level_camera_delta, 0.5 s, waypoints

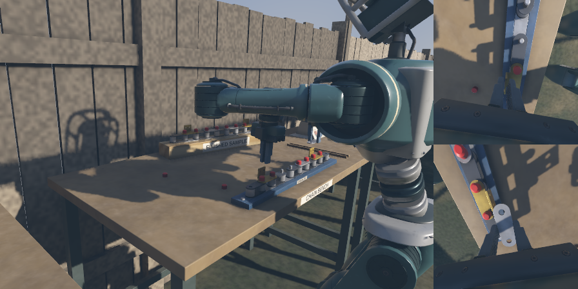R 436 305 1325, 1 100 0, -71 1 70, 29. L 174 307 1008, -1 100 2, 64 2 -77, 9. Base. Camera 417, 1 25 97, 100 -3 0

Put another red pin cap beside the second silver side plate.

R410499395500505500471 L383510532513435506531 B500500500
